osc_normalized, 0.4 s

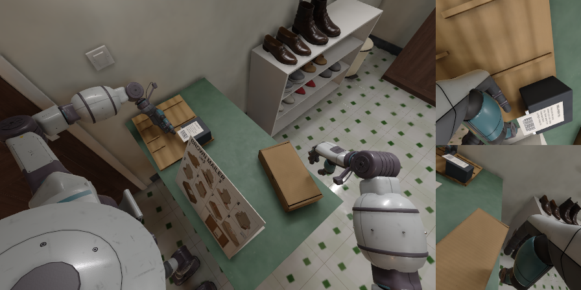R 788 -34 956, -1 0 -100, 33 94 -1, 29, tips 21 34 153, 29 83 154, 6 85 155. L 435 556 894, 16 -97 -18, 3 -17 98, 12, tips 21 -35 153, 23 -81 155, 9 -54 93. Base. Camera 306 -97 1735, 26 44 -86, 79 -61 -7

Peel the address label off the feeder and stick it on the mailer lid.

[-0.001, 0.002, 0.002, 0.001, -0.006, 0.001, 0.55, 0.001, 0.009, 0.005, 0.000, -0.012, 0.003, 0.000, -0.022, -0.007, -0.004, 0.000, -0.002, -0.008, 0.001, 0.003, 0.79, 0.000, 0.000, 0.000, 0.000, 0.000, 0.000, 0.000, 0.000, 0.000, 0.000, 0.000, 0.000]
